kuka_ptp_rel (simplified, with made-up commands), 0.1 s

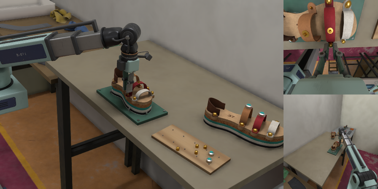R joints 50 107 87 87 0 -107 -49, 443 -464 112, 0 0 -100, -1 -100 0, 12. Torso joints 701. Base. Camera -331 -1505 795, 56 68 -48, 80 -60 7

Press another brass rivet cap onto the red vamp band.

GRIP(0.0)
